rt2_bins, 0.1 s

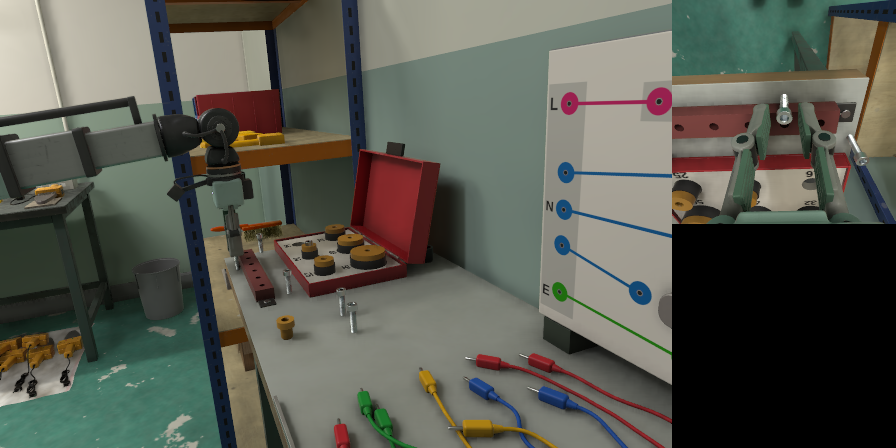R 689 7 50, 0 0 -100, 1 100 0, 26. Camera 611 -871 310, 30 92 -26, 94 -33 -8

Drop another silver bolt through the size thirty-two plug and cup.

0 128 128 128 128 128 128 254
